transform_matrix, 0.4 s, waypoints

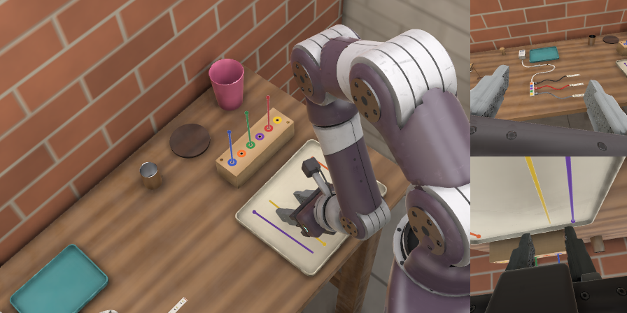R 236 -433 57, 48 -50 -72, 72 69 0, 40. L 336 44 300, 62 -73 -29, -78 -56 -27, 94. Camera 276 134 1098, 5 -55 -83, -100 3 -8
right matrix: -0.501 0.723 0.475 0.236 0.523 0.690 -0.500 -0.433 -0.690 -0.002 -0.724 0.057; gripper: 0.040
left matrix: -0.029 -0.783 0.622 0.336 -0.394 -0.563 -0.727 0.044 0.919 -0.266 -0.292 0.300; gripper: 0.094

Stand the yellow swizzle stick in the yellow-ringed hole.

right matrix: -0.501 0.723 0.475 0.236 0.523 0.690 -0.499 -0.433 -0.689 -0.002 -0.725 0.022; gripper: 0.014
left matrix: -0.030 -0.783 0.622 0.335 -0.393 -0.563 -0.727 0.044 0.919 -0.266 -0.291 0.300
